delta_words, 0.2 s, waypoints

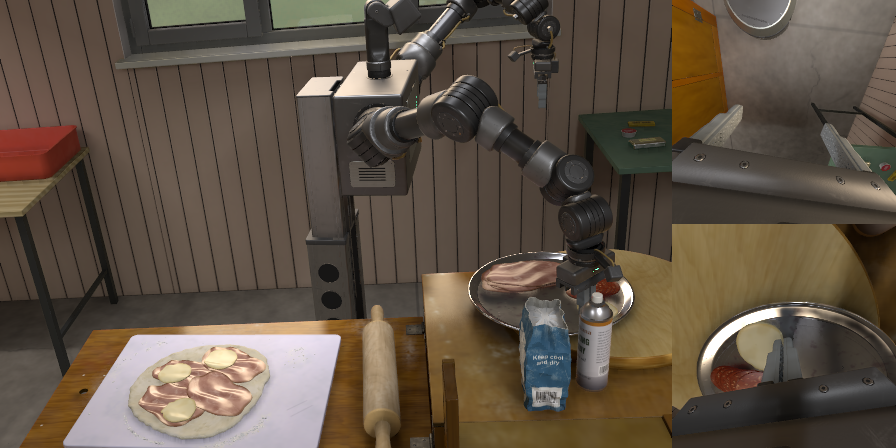R 418 827 1256, 8 100 5, -85 9 -52, 2. L 549 670 2164, 0 100 0, 20 0 98, 110. Base. Camera 978, -4 43 90, 100 9 0

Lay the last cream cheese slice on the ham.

R right 1 up 20 cw 1 close 2 L right 1 near 1 tipaway 0 B500500500
